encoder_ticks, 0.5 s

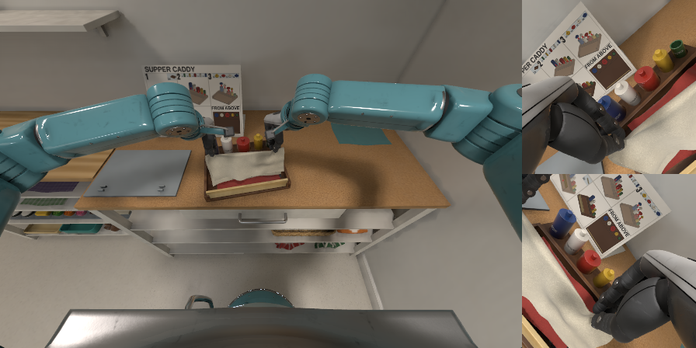R joints 97 27 -93 102 58 -65 59, 536 -37 995, 0 0 -100, 92 40 1, 0, tips 15 33 124, 21 45 124, 7 44 124. L joints 85 39 -79 117 46 -92 81, 509 144 1001, 1 0 -100, -99 -13 -1, 0, tips 15 -39 124, 22 -46 124, 3 -44 124. Torso joints 311. Base. Head 0 52. Camera 142 0 1360, 62 0 -79, 0 -100 0
3149,2359,985,3209,2703,1312,2723,0,15,33,124,21,45,124,7,44,124,3019,2493,1147,3382,2575,999,2971,0,15,-39,124,22,-46,124,3,-44,124,311,0,0,2048,2049,2639

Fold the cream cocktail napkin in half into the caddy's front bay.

3148,2359,984,3212,2702,1312,2725,0,17,54,116,19,32,117,5,38,120,3019,2495,1147,3383,2575,1000,2970,0,18,-59,115,19,-33,117,4,-39,121,311,0,0,2048,2048,2640
